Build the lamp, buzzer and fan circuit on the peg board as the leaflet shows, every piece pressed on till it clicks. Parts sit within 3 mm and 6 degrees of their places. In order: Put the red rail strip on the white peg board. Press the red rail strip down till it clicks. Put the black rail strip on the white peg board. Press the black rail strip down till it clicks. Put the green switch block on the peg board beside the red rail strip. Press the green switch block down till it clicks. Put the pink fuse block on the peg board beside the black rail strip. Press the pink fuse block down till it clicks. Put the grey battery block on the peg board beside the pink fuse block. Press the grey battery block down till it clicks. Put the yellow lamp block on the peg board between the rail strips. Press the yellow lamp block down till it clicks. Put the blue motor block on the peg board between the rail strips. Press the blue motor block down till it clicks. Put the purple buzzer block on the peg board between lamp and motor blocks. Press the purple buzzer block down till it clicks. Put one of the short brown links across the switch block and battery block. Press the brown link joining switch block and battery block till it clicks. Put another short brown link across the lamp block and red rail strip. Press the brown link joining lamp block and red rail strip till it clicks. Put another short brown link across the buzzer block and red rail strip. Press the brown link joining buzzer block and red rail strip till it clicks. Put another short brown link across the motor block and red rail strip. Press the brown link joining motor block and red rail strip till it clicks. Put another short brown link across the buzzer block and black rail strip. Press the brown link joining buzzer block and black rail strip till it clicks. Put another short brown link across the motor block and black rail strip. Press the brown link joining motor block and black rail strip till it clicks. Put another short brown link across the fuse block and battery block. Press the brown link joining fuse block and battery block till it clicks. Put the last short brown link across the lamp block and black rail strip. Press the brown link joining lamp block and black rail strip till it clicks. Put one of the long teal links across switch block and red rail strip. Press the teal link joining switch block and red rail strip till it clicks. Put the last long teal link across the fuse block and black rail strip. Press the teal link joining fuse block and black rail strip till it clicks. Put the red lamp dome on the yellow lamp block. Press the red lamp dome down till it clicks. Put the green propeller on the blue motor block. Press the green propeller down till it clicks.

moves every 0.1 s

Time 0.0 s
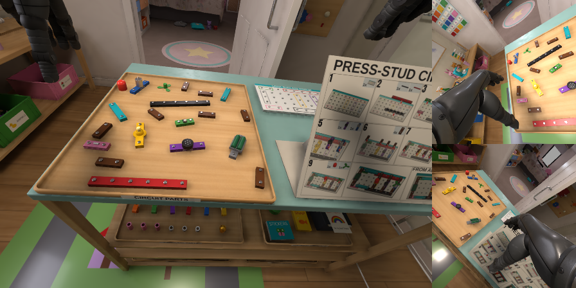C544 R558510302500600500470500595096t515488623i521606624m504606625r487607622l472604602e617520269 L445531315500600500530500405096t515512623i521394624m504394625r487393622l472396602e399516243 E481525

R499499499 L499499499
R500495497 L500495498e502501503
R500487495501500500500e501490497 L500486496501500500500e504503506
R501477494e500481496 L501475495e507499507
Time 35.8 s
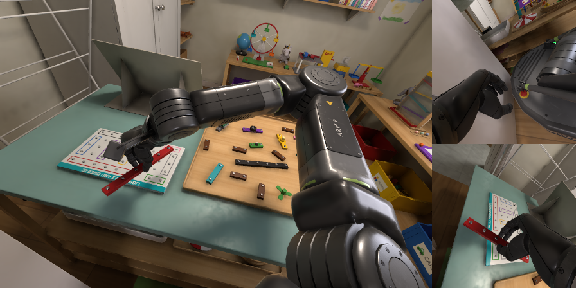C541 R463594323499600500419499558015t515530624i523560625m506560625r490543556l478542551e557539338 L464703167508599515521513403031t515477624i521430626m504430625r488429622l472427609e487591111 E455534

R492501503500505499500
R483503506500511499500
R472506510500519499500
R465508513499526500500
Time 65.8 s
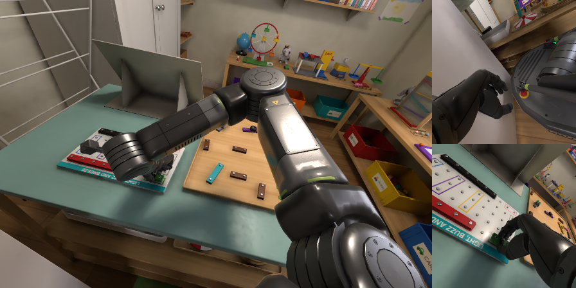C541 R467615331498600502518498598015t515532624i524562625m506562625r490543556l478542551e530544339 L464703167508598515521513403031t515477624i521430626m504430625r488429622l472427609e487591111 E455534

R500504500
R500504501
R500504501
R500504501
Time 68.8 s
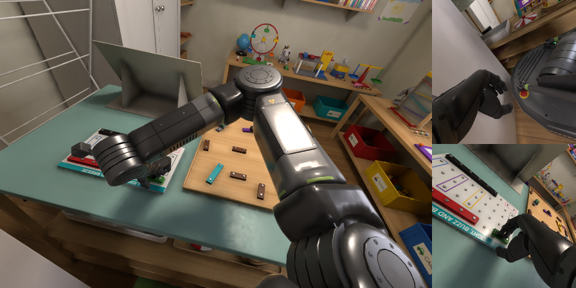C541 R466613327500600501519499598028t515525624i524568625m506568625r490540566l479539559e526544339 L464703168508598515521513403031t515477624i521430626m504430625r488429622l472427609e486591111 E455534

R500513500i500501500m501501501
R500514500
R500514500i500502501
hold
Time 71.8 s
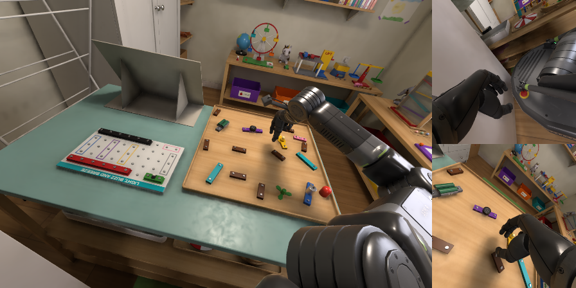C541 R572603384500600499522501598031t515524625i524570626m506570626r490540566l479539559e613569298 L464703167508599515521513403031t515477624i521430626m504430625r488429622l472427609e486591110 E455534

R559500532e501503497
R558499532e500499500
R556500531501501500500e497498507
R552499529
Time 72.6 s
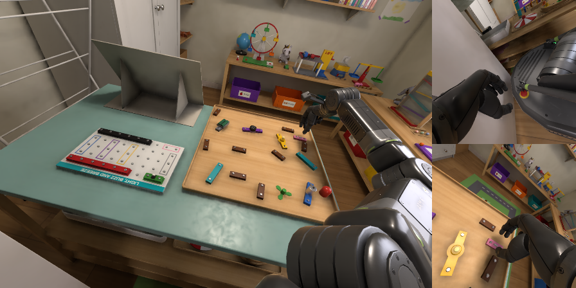C541 R609605403499600500523500597031t515524625i524570626m506570626r490540566l479539559e610567302 L464703167508599515521513403031t515477624i521430626m504430625r488429622l472427609e486591110 E455534

R502503503
hold
hold
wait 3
R498498499
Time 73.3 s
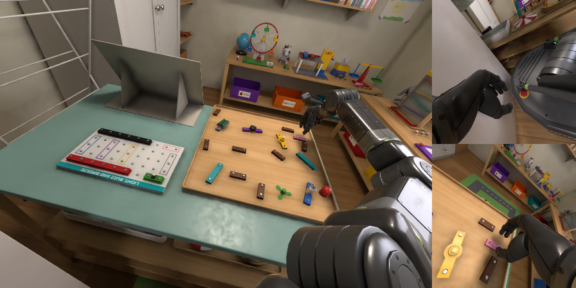C541 R610607404500600500523500597031t515524625i524570626m506570626r490540566l479539559e610566303 L464703167508599515521513403031t515477624i521430626m504430625r488429622l472427609e486591110 E455534

R497498499
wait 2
R499499500
hold
R499502500
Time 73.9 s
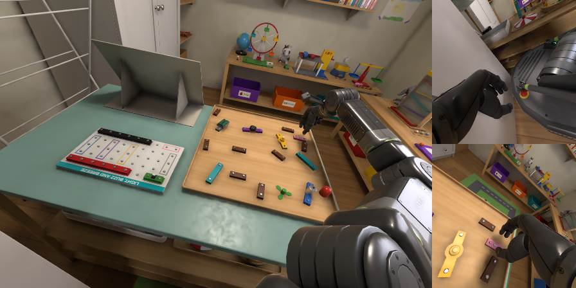C541 R610606404500600500523500597031t515524625i524570626m506570626r490540566l479539559e610566303 L464703167508599515521513403031t515477624i521430626m504430625r488429622l472427609e486591110 E455534

R500508499
R501515498500501500500
R500520498e501506497
R499520500
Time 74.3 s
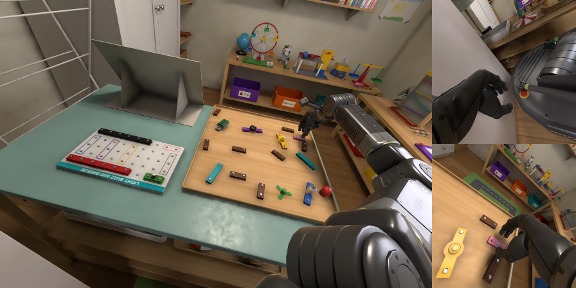C541 R610612403500600500524500597031t515524625i524570626m506570626r490540566l479539559e610567302 L464703167508599515521513403031t515477624i521430626m504430625r488429622l472427609e486591110 E455534

R499517500
R499511500t500505500i500493500m500494500
R499505500
R499502500t500505500i500493500m500494500
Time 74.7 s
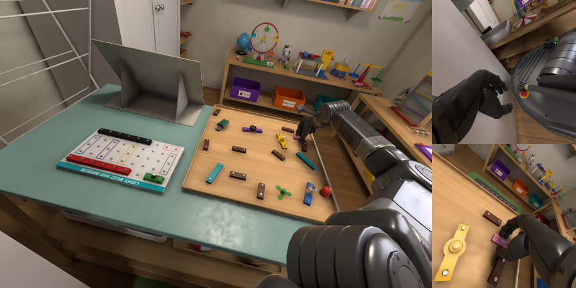C541 R610618403500600500524500597023t515527625i524565626m506566626r490540566l479539559e610568302 L464703167508599515521513403031t515477624i521430626m504430625r488429622l472427609e486591110 E455534

Rt500505500i500493500m500494500
Rt500504500i500493500m500494500
Rt500500499i500498499m500494499
Rt501508498i499495498m500497498r500500499
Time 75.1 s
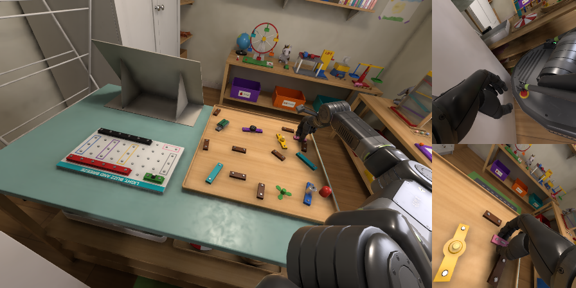C541 R610618403500600500524500597017t515528625i524560626m506560626r490540566l479539559e610568302 L464703167508599515521513403031t515477624i521430626m504430625r488429622l472427609e486591110 E455534

Rt502517495i498493497m500495497r500500497l500500498
Rt502524492i498490496m500493496l501500497
Rt502522493r500500497
Ri498489496m499491496r500500497l501501498
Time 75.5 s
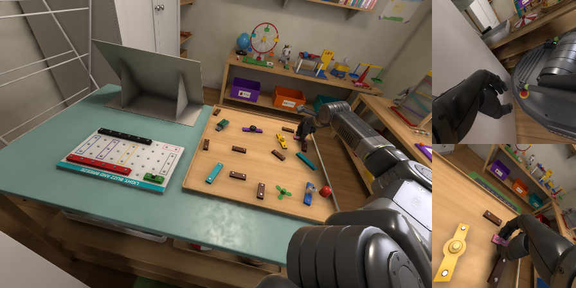C541 R610618403500600500524500597015t515531624i524560626m507561625r490540564l479540557e610568302 L464703167508599515521513403031t515477624i521430626m504430625r488429622l472427609e486591110 E455534

Rr500500497l500500498
Rr500500497l500500498
R498497500
R498487500r500501497l500501498
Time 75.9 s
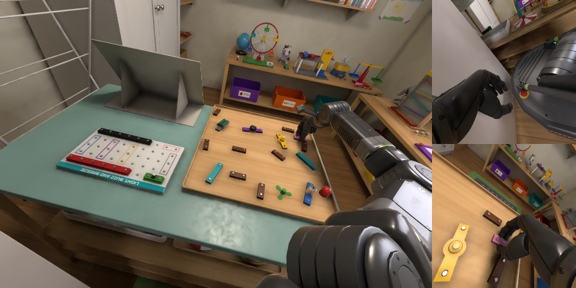C541 R610618403500600500524500597015t515531624i524560625m506561625r490540560l479540554e610568302 L464703167508599515521513403031t515477624i521430626m504430625r488429622l472427609e486591110 E455534

R496476499
R483467496
R467463492r499501498l500501498
R450473487e501500498
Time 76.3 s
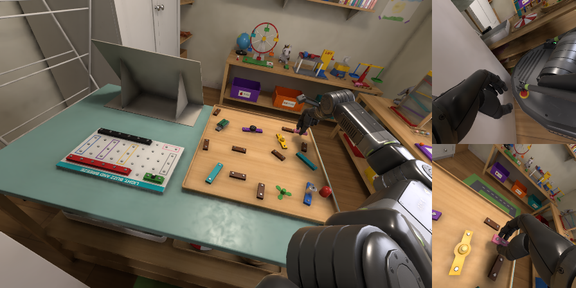C541 R604606402500600500524500597015t515531624i524560625m506561625r490541558l478541553e611567301 L464703167508599515521513403031t515477624i521430626m504430625r488429622l472427609e486591110 E455534

R439487484e500502499
R434497483r500502499e497500505
R432499483e495496509
R432499483500499500500e493492513
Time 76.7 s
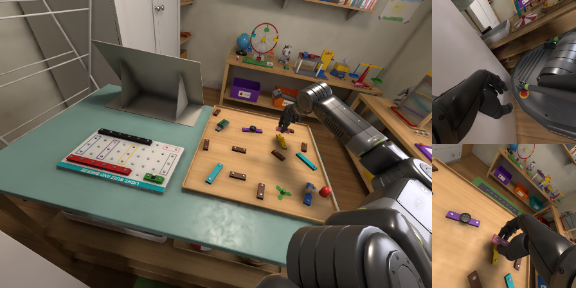C541 R578603395500600500524500597015t515531624i524560625m506561625r490543556l478542551e610567303 L464703167508599515521513403031t515477624i521430626m504430625r488429622l472427609e486591111 E455534

R434499484e490489517
R433500483e485487522
R434499483e482485525
R433499483
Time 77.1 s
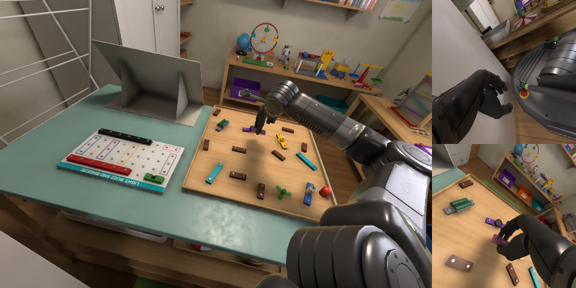C541 R554603389500600500523499597015t515531624i524560625m506561625r490543556l478542551e604561311 L464703167508599515521513403031t515477624i521430626m504430625r488429622l472427609e486591110 E455534

R435500484
R434499484
R434499483499499500500
R433499482
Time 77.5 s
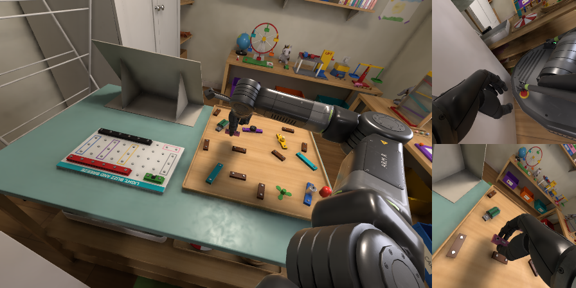C541 R524603381500600500523500597015t515531624i524560625m506561625r490543556l478542551e591552325 L464703167508599515521513403031t515477624i521430626m504430625r488429622l472427609e486591110 E455534

R434499483e452478529
R432499483e444478527
R434499484e443481522
R434500483e440486518
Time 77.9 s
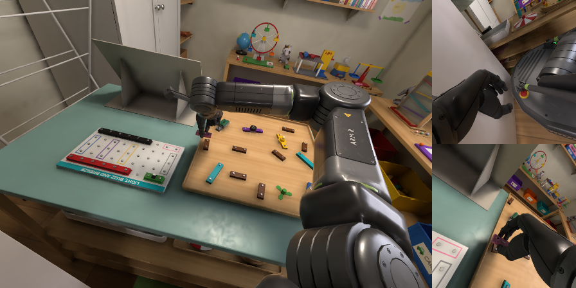C541 R497603373501600500523500597015t515531624i524560625m506561625r490543556l478542551e569544335 L464703167508599515521513403031t515477624i521430626m504430625r488429622l472427609e486591110 E455534

R437501484e441489513
R444508485e446496509
R456514489e456501505
R475517494e475503502
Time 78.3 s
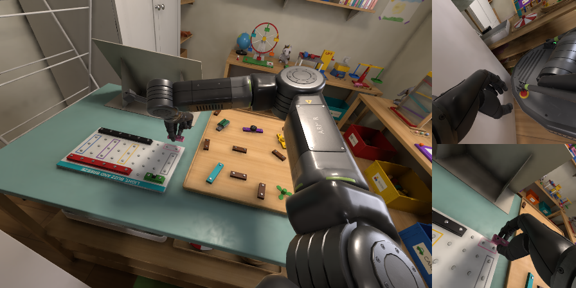C541 R475606367501600500523500597015t515531624i524560625m506561625r490543556l478542551e547542339 L465703167508599515521513403031t515477624i521430626m504430625r488429622l472427609e487591110 E455534

R490517498e488505501
R499512500e498506501
hold
hold
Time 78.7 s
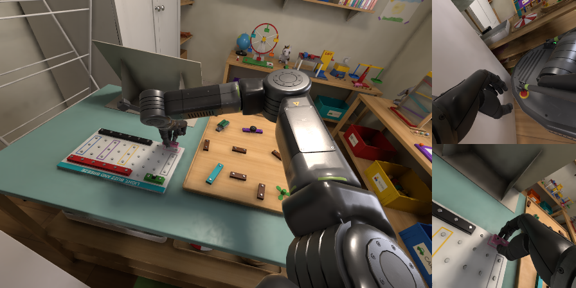C541 R472611367500600500523500597015t515531624i524560625m506561625r490543556l478542551e543544340 L464703167508598515521513403031t515477624i521430626m504430625r488429622l472427609e486591111 E455534

R500499500
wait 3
R501500500
hold
hold
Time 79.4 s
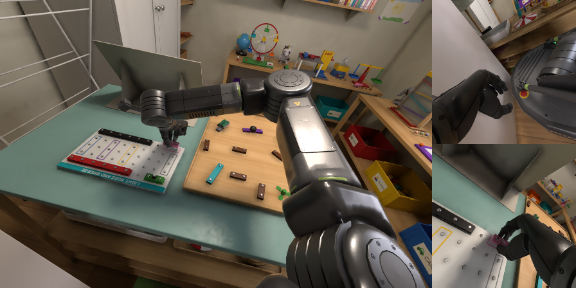C541 R472611367500600500523500597015t515531624i524560625m506561625r490543556l478542551e543544340 L464703167508599515521513403031t515477624i521430626m504430625r488429622l472427609e487591111 E455534

hold
R500502501500499500500
R500504501501498500500
R501507500
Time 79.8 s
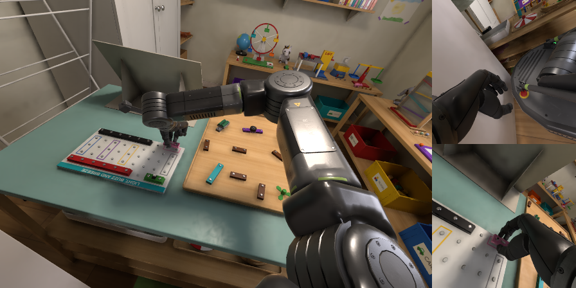C541 R473613367500600501521499598015t515531624i524560625m506561625r490543556l478542551e544544340 L464703167508599515521513403031t515477624i521430626m504430625r488429622l472427609e486591111 E455534

R500509500
R499508500
R499505500
R499504500
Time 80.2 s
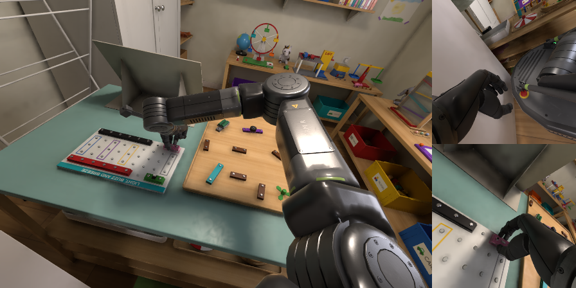C541 R473616367500600501521499598015t515531624i524560625m506561625r490543556l478542551e544546340 L464703167508599515521513403031t515477624i521430626m504430625r488429622l472427609e487591111 E455534

R500504500
R500504500
R500503500
hold
R499503501
hold
R500503500
hold
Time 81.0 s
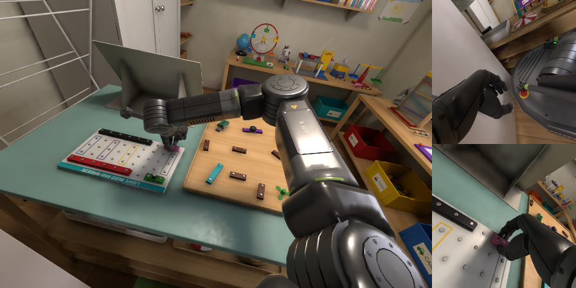C541 R473617367500600501521499598015t514531624i524560625m506561625r490543556l478542551e543546341 L464703168508598515521513403031t515477624i521430626m504430625r488429622l472427609e486591111 E455534

hold
R500501500t501511497i499495498m500495498
R500500500499500500500t501500500i500499500m500499500
Rt500499500i500501500m500501500
Rt500499500i500502500m500502500
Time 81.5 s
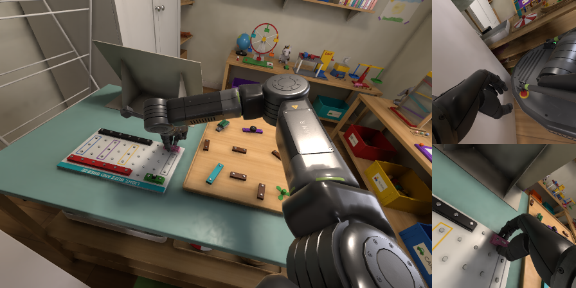C541 R473616367500600500521500598018t515528624i524561626m506562625r490543556l478542551e544546340 L464703167508599515521513403031t515477624i521430626m504430625r488429622l472427609e486591111 E455534

R499500500t500499500i500502500m500502500
Rt500498500i500503500m500503500
Rt500497500
Rt500498500i500504500m500503500r500499502l500499501
Rl500499502
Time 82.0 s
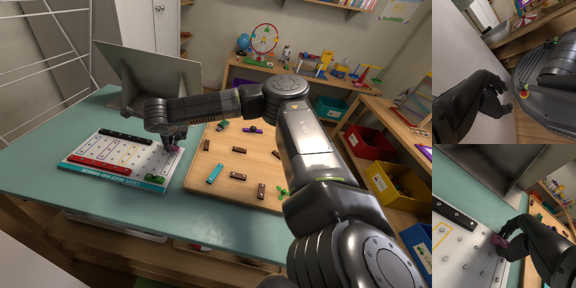C541 R473617367500600500521500598025t514526624i524565626m506566625r490542557l478541552e544546340 L464703167508599515521513403031t515477624i521430626m504430625r488429622l472427609e486591111 E455534

R500498500i500503500m500502500r500497503l500499504
R500492500t500499500i500502500m500502500r500497504
R499487499i500502500m500502500r500499506
R499488494l501498503
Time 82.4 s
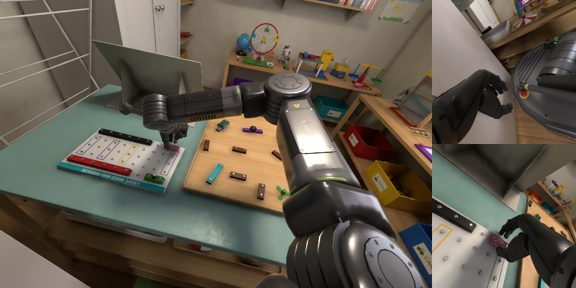C541 R473613366500600500521500598028t514525624i524568626m506568625r490540562l478540555e544545340 L464703167508599515521513403031t515477624i521430626m504430625r488429622l472427609e486591111 E455534

R499493488r500501503
R499498488t501500500r500500502l501499503
R499501490r500500502e498497500
R499502494
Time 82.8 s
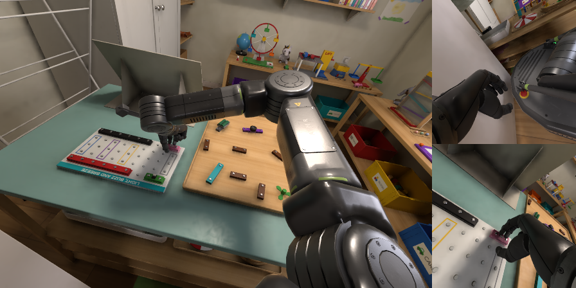C541 R473612362500600500521500598028t515525624i524569626m506568625r490540565l479539559e544544340 L465703167508599515521513403031t515477624i521430626m504430625r488429622l472427609e487591110 E455534

R499503498l500500501
R499505500
R500508500
R500511499
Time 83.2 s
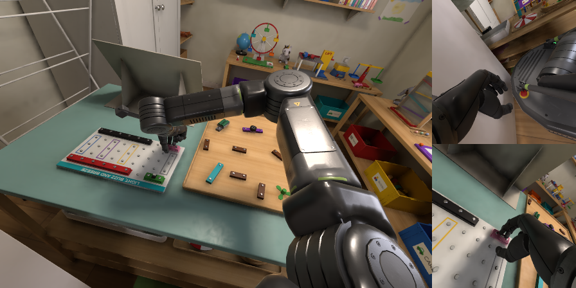C541 R472613362500600501521499598028t515525624i524569626m506568624r490540566l479539559e543544340 L464703167508598515521513403031t515477624i521430626m504430625r488429622l472427609e486591111 E455534

R500514499m501501501
R500516499m501502502
R499517499m501503504
hold
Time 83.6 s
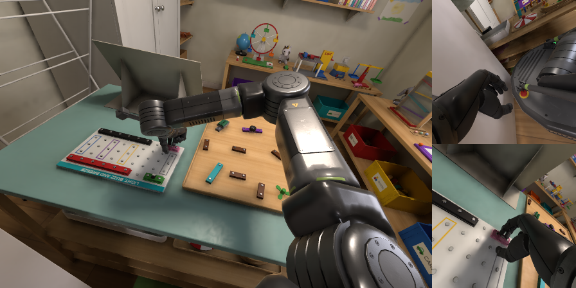C541 R472614363500600503521497598026t515525624i524568625m506566621r490540566l479539559e543545341 L464703168508598515521513403031t515477624i521430626m504430625r488429622l472427609e486591111 E455534

Rm501505506
Rm501506507
Rm501507507
Rm501508508
R500510497m501510508
R500500497m501511508
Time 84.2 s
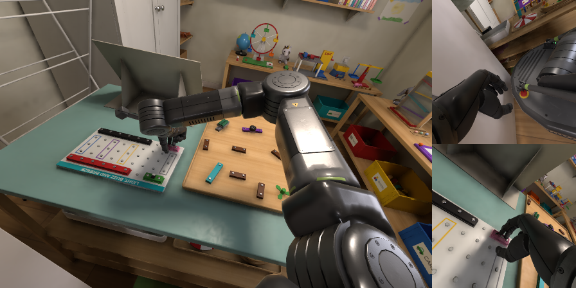C541 R472613363500600502521498598027t515525624i524569626m506566624r490540566l479539559e542545341 L464703168508598515521513403031t515477624i521430626m504430625r488429622l472427609e486591111 E455534

R500491498t500494500i500506500m501518507
R501483501t500491500i500509500m501522504e505489498
R509477510499497500500m500513500
R523476522499491500500t500495500m499498496
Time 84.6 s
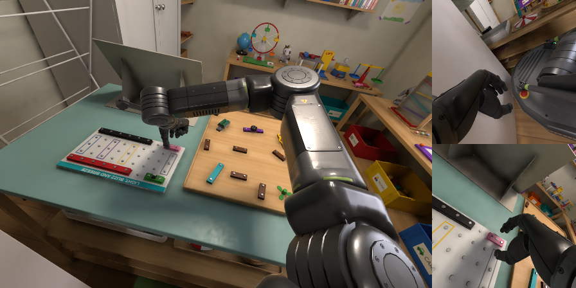C541 R475606364501600500518500598049t515517624i524577626m507586629r490540566l479539559e546541339 L465703167509598515521513403031t515477624i521430626m504430625r488429622l472427609e487591110 E455534

R533483532500482500500m499492496
R535492535500473501500
R537498536500468500500
R542500542500466500500e556513482
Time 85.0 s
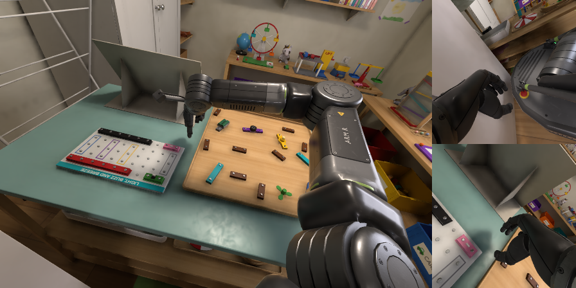C541 R488603377500600500485500599047t515516624i524578626m506578626r490540566l479539559e568545336 L464703167508599515521513403031t515477624i521430626m504430625r488429622l472427609e486591110 E455534

R544500544500467500500
R543500543501469500500
R539500539501471500500
R534500534500471500500
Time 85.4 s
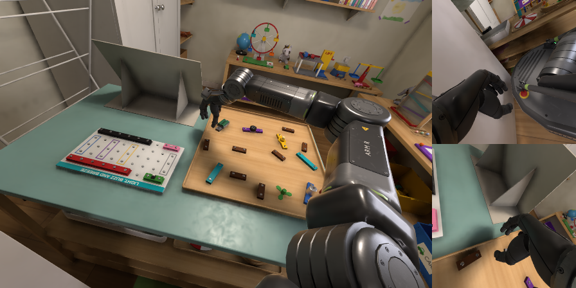C541 R507603396500600499441500580047t515516624i524578626m506578626r490540566l479539559e583550329 L464703167508599515521513403031t515477624i521430626m504430625r488429622l472427609e486591110 E455534

R530500530500472499500
R527500529501474499500
R526501528501478500500
R522503523501485500500
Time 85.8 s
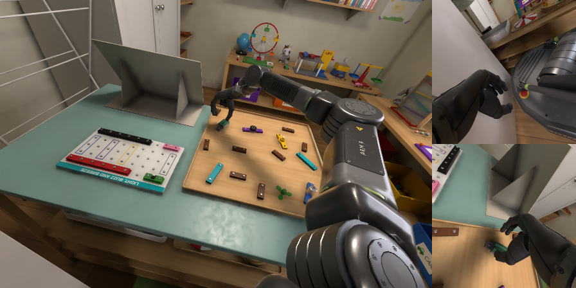C541 R518603406500600499419500559047t515516624i524578626m506578626r490540566l479539559e581551330 L464703167508599515521513403031t515477624i521430626m504430625r488429622l472427609e486591110 E455534

R515505516501493500500
R508504509
hold
hold
hold
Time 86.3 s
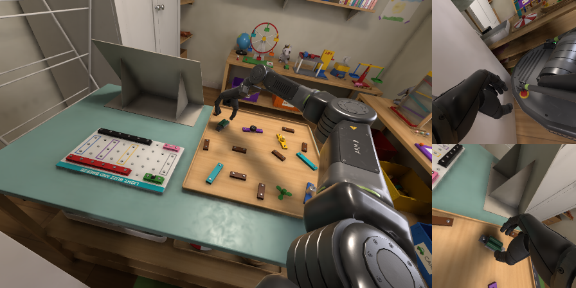C541 R522605411500600500415500553047t515516624i524578626m506578626r490540566l479539559e579552332 L464703167508599515521513403031t515477624i521430626m504430625r488429622l472427609e486591110 E455534

hold
hold
R498500499
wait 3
R499505502
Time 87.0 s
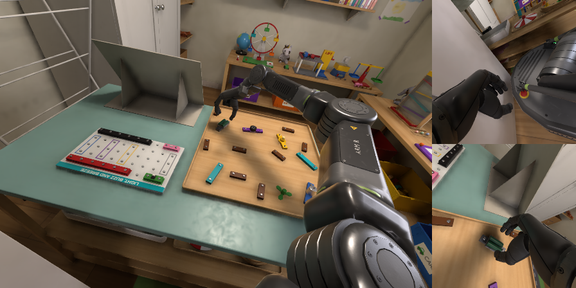C541 R522605410500600500415500553047t515516624i524578626m506578626r490540566l479539559e579552332 L464703167508599515521513403031t515477624i521430626m504430625r488429622l472427609e486591110 E455534

R499512503e495498503
R499519503500501500500e496502502
R499520502e497504502
R499519500
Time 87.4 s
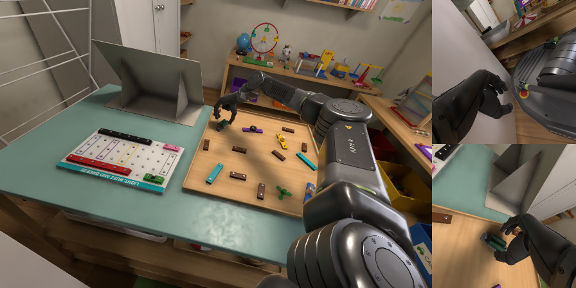C541 R522611411500600500416500554047t515516624i524578626m506578626r490540566l479539559e578553332 L464703167508599515521513403031t515477624i521430626m504430625r488429622l472427609e486591110 E455534

R499514500t500503500i500497500m500497500
R499508500t500505500i500495500m500495500
R499504500i500495500m500495500
Rt500504500i500494500m500494500
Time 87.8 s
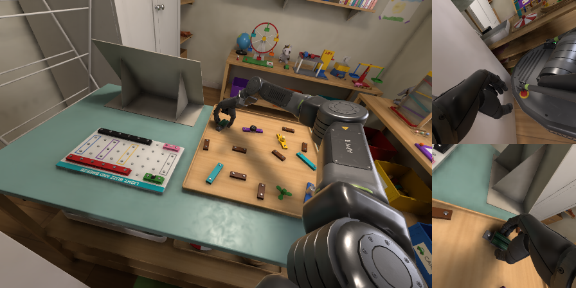C541 R522616412500600500416500554039t515520624i524573626m506574626r490540566l479539559e577554333 L464703167508599515521513403031t515477624i521430626m504430625r488429622l472427609e486591110 E455534

Rt500504500i500494500m500494500
Rt500504500i500494500m500494500
Rt500499500i500499500m500497500
Rt501510498i499495499m500496498r500500499l500500499
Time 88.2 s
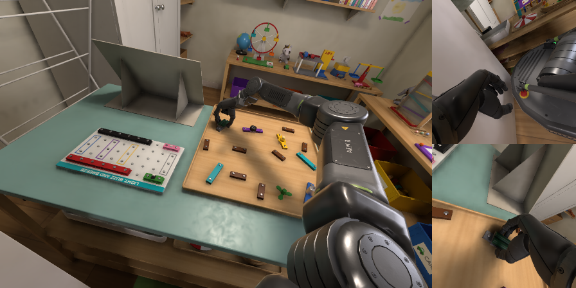C541 R522616411500600500416500554033t515520625i524569626m506569626r490540566l479539559e577554333 L464703167508599515521513403031t515477624i521430626m504430625r488429622l472427609e486591110 E455534

Rt502520495i499491497m500492496r500500497l501501498
Rt502528492i498487496m500489495l501500497
Rr500500497l501501497
Ri498487496m499488496r500500497
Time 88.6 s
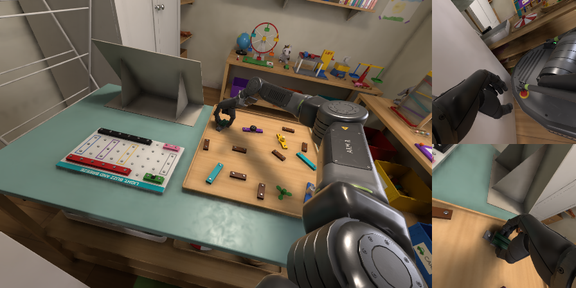C541 R522616411500600500416500554030t515523624i523568625m507568625r490540563l479539556e577554333 L464703167508599515521513403031t515477624i521430626m504430625r488429622l472427609e486591110 E455534

Rr500500497l500500498
Rr500500497l500500498
R498493500
R498482500r500501497l500501498
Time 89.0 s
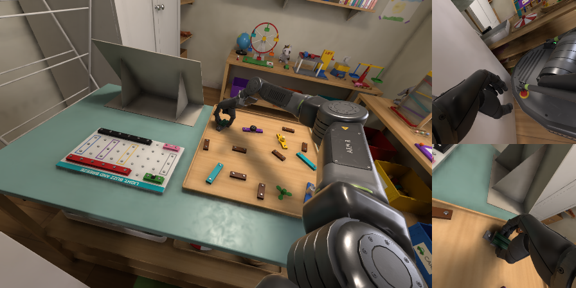C541 R522616411500600500416500554030t515522624i523568625m506568625r490540560l479540554e577554332 L464703167508599515521513403031t515477624i521430626m504430625r488429622l472427609e486591110 E455534

R492471490500499500500
R480466474499498500500
R468472459499495500500i499487497r499501498l500501498
R461485450500490500500
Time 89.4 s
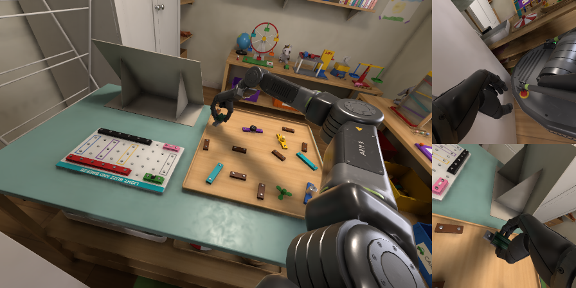C541 R517605405500600500415500552030t515522624i523568625m506568625r490541558l479541552e582551330 L464703167508599515521513403031t515477624i521430626m504430625r488429622l472427609e486591110 E455534

R458496446500488500500
R457500445500489500500r500502499e505496498
R457500445500490500500
R457499444499490500500
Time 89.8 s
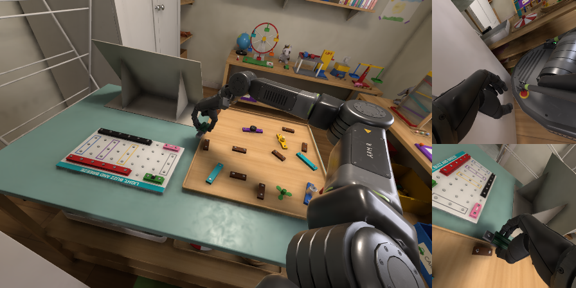C541 R498603380500600501407499537030t515523624i523568626m506568625r490543556l478541551e585550328 L464703167508599515521513403031t515477624i521430626m504430625r488429622l472427609e486591110 E455534

R456500443499489500500
R456500444499488500500
R459502449500490500500
R465506455500493500500e481492509
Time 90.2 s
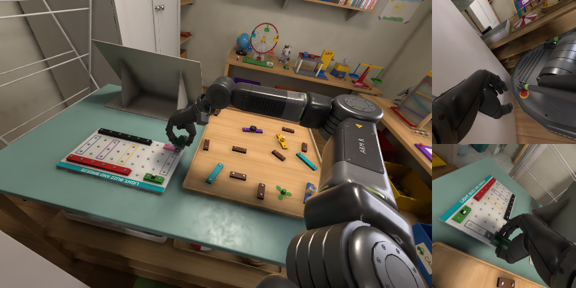C541 R483603359500600500403500524030t515523624i523568626m506568625r490543556l478541551e579549332 L464703167508599515521513403031t515477624i521430626m504430625r488429622l472427609e486591110 E455534

R475512468499496500500
R486516482
R495516493
hold
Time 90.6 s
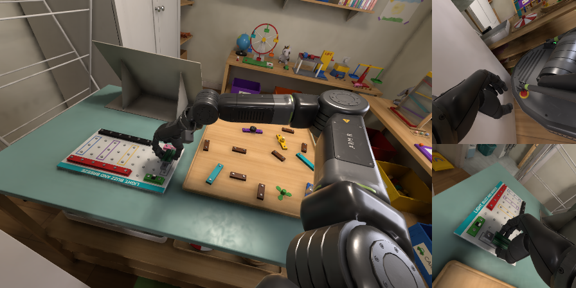C541 R474609348500600500402500519030t515523624i523568626m506568625r490543556l478541551e574549334 L464703168508598515521513403031t515477624i521430626m504430625r488429622l472427609e486591111 E455534

R499501501
hold
hold
R498501500
R497503500501500500500
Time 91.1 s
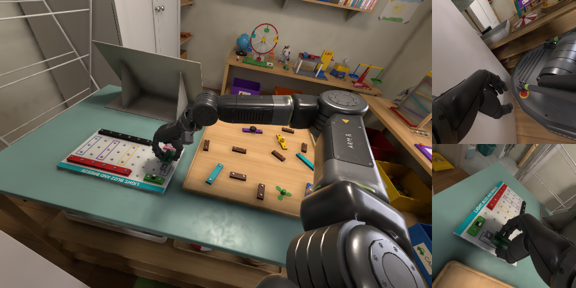C541 R474610348500600499402500519030t515523624i523568626m506568625r490543556l478541551e574549334 L464703168508599515521513403031t515477624i521430626m504430625r488429622l472427609e486591111 E455534

R497506500
R498508500
R500508501
R500506501
